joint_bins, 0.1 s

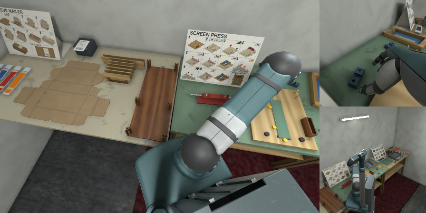R joints 68 62 79 -11 51, 367 -679 30, 57 -18 -80, -29 -96 0, 45, tips 15 6 124, 15 88 125, 6 44 74. Torso joints 695. Base. Camera 2 149 766, 47 -18 -87, -35 -94 0

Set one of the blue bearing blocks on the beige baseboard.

128 128 128 128 128 121 128 128 128 128 128 128 128 128 128 128 128 128 128
